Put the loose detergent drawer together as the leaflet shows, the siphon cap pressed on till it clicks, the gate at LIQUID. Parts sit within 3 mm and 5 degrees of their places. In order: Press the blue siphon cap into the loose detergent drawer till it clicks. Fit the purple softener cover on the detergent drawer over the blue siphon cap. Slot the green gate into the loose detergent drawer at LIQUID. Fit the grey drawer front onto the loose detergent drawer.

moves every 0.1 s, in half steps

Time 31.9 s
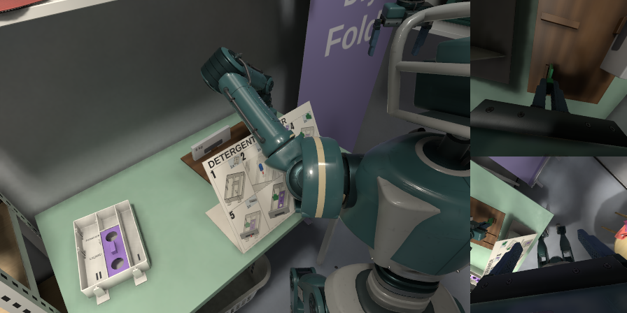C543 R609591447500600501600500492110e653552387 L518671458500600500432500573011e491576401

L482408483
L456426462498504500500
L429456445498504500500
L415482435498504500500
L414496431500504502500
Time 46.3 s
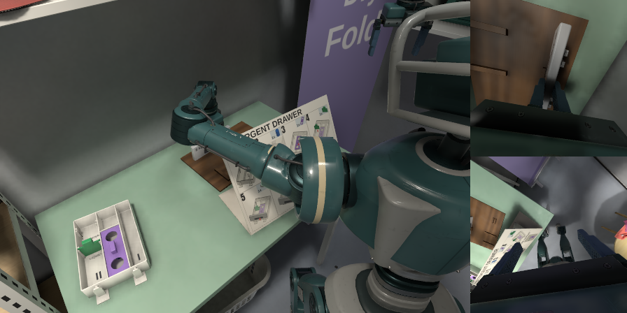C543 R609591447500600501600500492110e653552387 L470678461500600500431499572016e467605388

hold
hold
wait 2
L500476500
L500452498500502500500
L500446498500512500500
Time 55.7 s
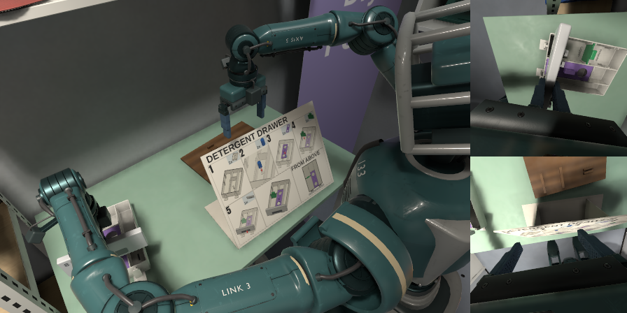C543 R501614396500600500573500568110e575562412 L416653331498600500456499590015e467599275

B500500510
hold
hold
hold
hold
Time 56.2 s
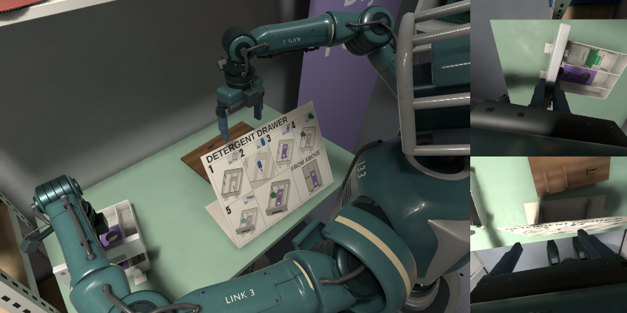C543 R500614395500600500572500570110e573562412 L416653328498600500455499589015e468599273

L500516496
L502534490500498500500
L502550486499498498500
L502554486501498497500
L503546487
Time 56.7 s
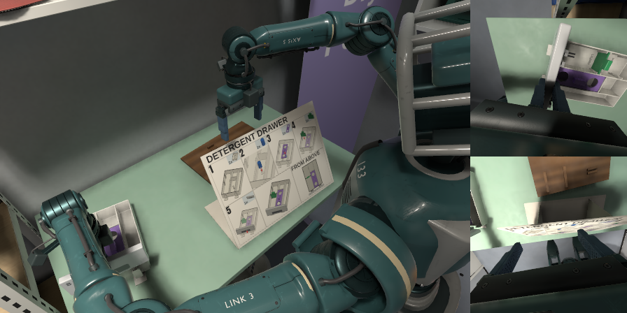C543 R500614395500600500572500570110e573562412 L417662326500600500454500589015e468603271

L502532490500498500500
L502516495
hold
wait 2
L500500500
L501502497
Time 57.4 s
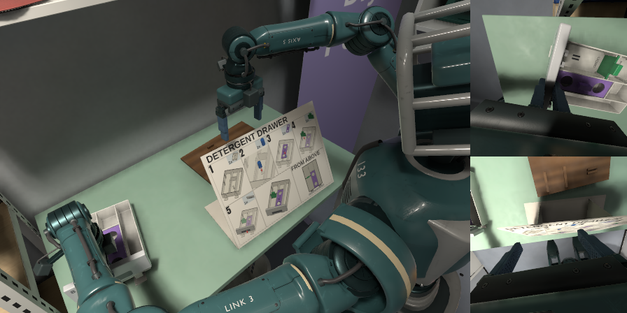C543 R500614395499600500572500570110e573562412 L417667324500600500453500588015e468604270

L502504495
L501506497
L501506502
L498504505
L498504505
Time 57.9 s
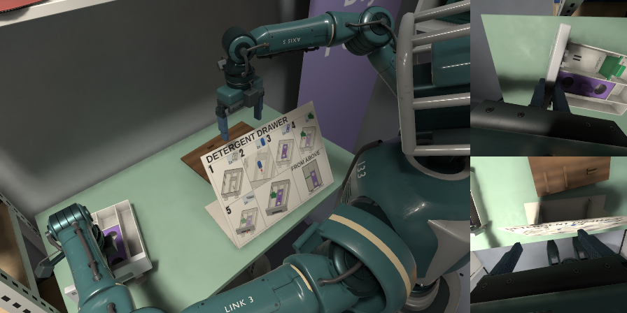C543 R500614395500600500572500570110e573562412 L417668324500600500453500588015e468605270

L499506503
L500508500
L499510498
L499512498
L499512498
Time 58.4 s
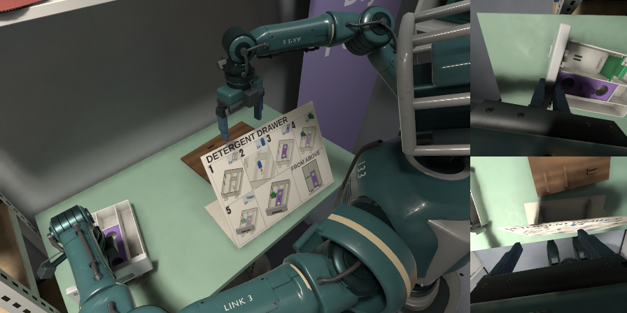C543 R500614395499600500572500570110e573562412 L417671324500600500453500588015e468605270

L500510500
L500508500
L500510500
L500510500
L500510500
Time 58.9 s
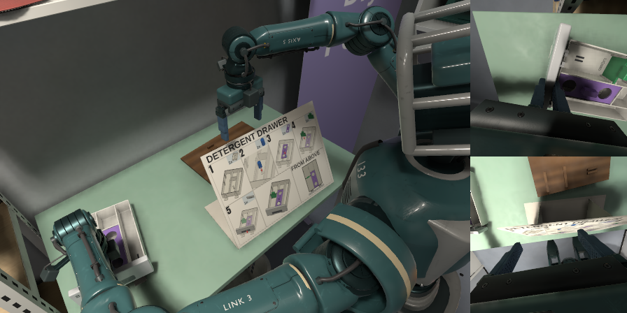C543 R500614395500600500572500570110e573562412 L417674324500600500453500588015e468606271

L500510500
L500510500
L500510500
L500510500
L500510500
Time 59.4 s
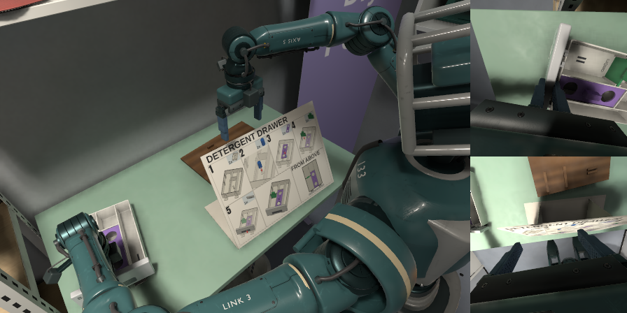C543 R500614395500600500572500570110e573562412 L417677324500600500453500588015e468607271

L500510500
L500508500
L500508500
L500510500e498494505
L500510500
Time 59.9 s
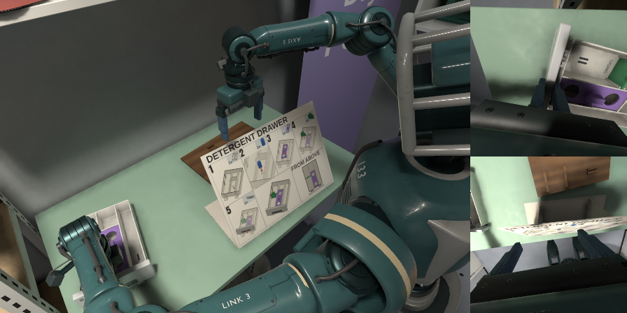C543 R500614395499600500572500570110e573562412 L417679324500600500453500588015e467607272

L500510500
L500500500
hold
hold
hold
hold
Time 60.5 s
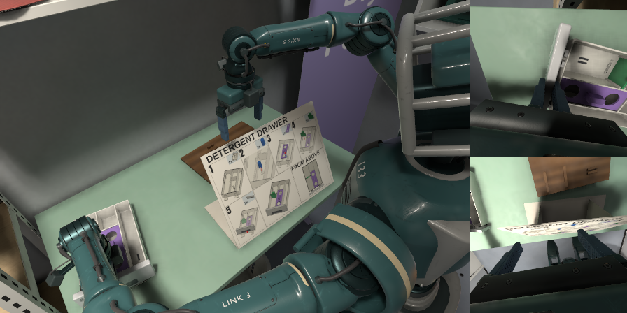C543 R500614395499600500572500570110e573562412 L417679324500600500453500588015e467606272

hold
L500500500500500500519
hold
hold
hold
hold
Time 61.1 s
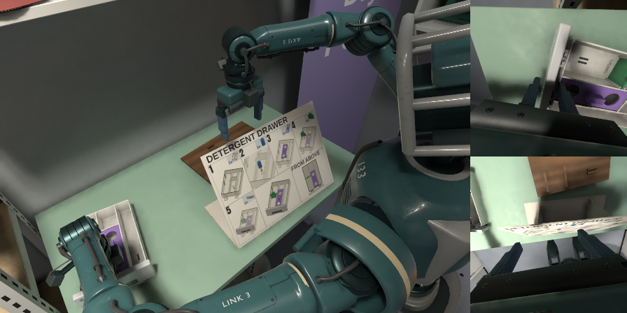C543 R500614395499600500572500570110e573562412 L417679324500600500453500588034e467606272

L500484500
L500464500500500500536
L498440505
L495422512
L486420525
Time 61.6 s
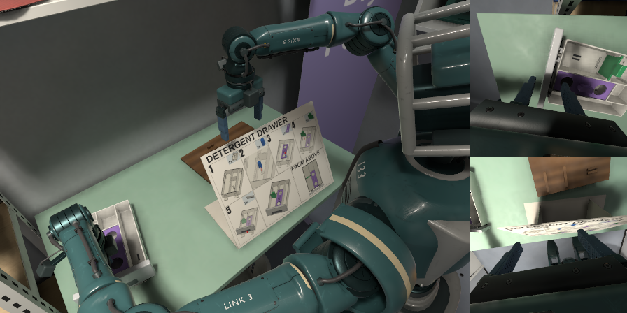C543 R500614395500600500572500570110e573562412 L416667325500600500453500588055e468604271

L482428539
L483446536
L487462527e495476534
L492480515
hold
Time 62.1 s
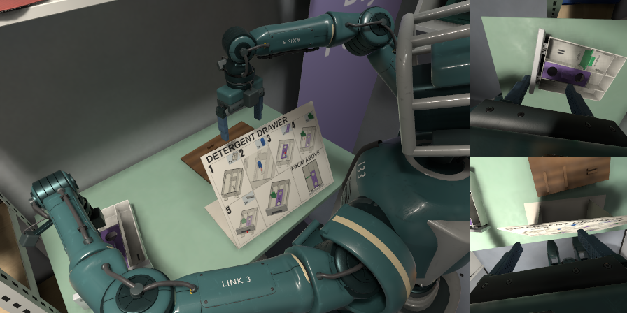C543 R500614395500600500572500570110e573562412 L412654333500600500453500588070e466598280

hold
hold
hold
hold
hold
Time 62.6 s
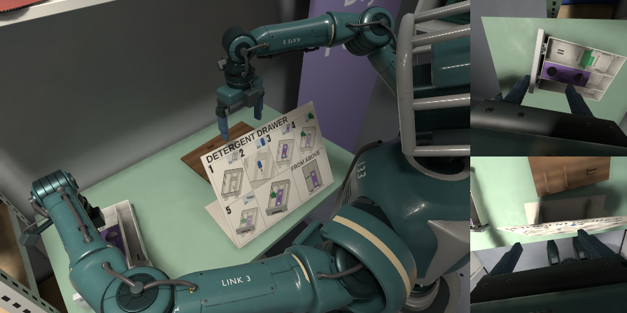C543 R500614395499600500572500570110e573562412 L412654333500600500453500588070e466598280

hold
hold
hold
hold
hold
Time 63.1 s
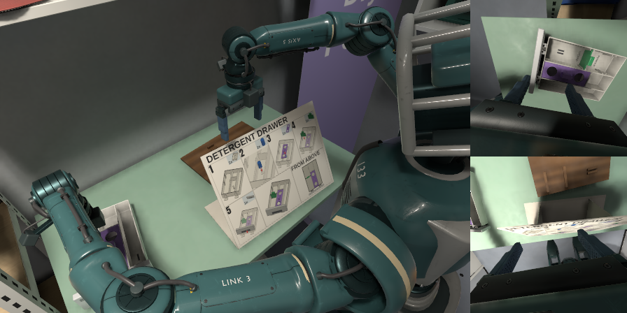C543 R500614395499600500572500570110e573562412 L412654333500600500453500588070e466598280

done
